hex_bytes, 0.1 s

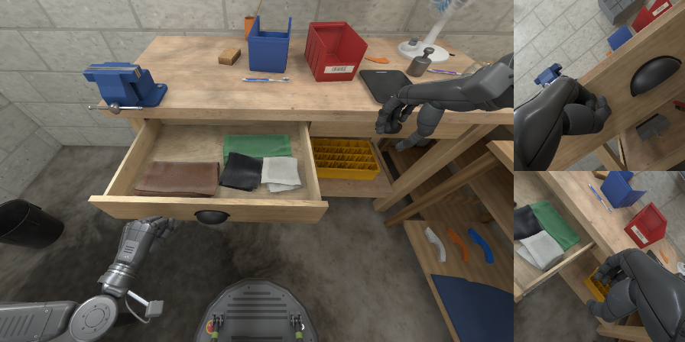R 273 266 280, 0 100 0, -31 0 95, 35, tips 15 22 124, 21 72 125, 4 72 125, -12 72 121, -28 75 109. L -247 508 192, 13 70 70, -13 72 -69, 0, tips 35 -65 102, 21 -42 63, 5 -40 64, -10 -38 59, -22 -37 54. Base. Head 0 46. Camera 1270, 0 81 59, 100 0 0

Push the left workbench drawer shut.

7FC7FF801800800800A3A8008008008008008008008008008008008008008008008008008008028007F5FFF800800800800800800800800800800800800800800800800800800800800
